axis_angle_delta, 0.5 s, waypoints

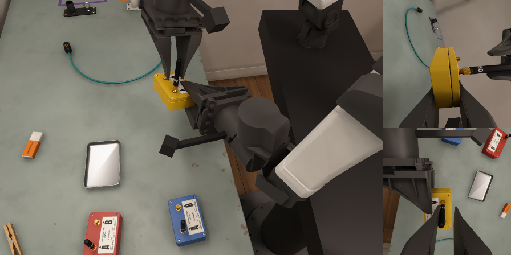R 398 -56 200, 13 24 -96, 93 31 21, 22. L 383 -73 132, 42 -90 -12, -14 -20 97, 27. Camera 381 296 559, -2 -56 -83, -100 2 1

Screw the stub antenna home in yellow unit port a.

right position: -0.6 0.2 -0.3; rotation: -0.15 -0.22 0.96 58.0
left position: 0.2 0.2 0.0; rotation: -0.03 0.16 0.99 0.9; gripper: 1.8
